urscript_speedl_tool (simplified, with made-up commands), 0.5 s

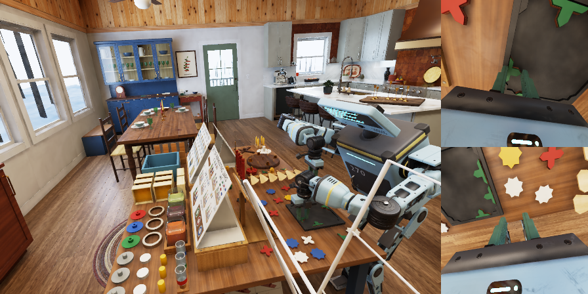R 476 632 1139, 0 100 1, -17 -1 99, 34. L 359 735 935, 0 100 -1, 98 0 17, 29. Base. Camera 763, -2 35 94, 100 6 0

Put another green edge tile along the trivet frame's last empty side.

right: speedl(in_tool([0.000, 0.000, 0.000, 0.00, 0.00, 0.00]), a=5)
right: rq_move(176)
left: speedl(in_tool([0.000, 0.000, 0.001, 0.00, 0.00, 0.00]), a=5)
left: rq_move(153)
set_base([0.000, 0.000, 0.000])
